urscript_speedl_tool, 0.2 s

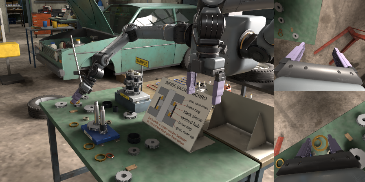R -358 576 1439, -63 76 -11, -17 0 98, 56. L 208 286 764, 0 100 0, 56 0 -83, 94. Base. Camera 732, 0 34 94, 100 -1 0

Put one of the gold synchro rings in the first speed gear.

speedl(in_tool([-0.014, -0.136, -0.182, 0.41, 0.00, -0.49]), a=5) # right
rq_move(132) # right
speedl(in_tool([0.000, 0.000, 0.000, 0.00, 0.00, 0.00]), a=5) # left
rq_move(0) # left
set_base([0.000, 0.000, 0.00])
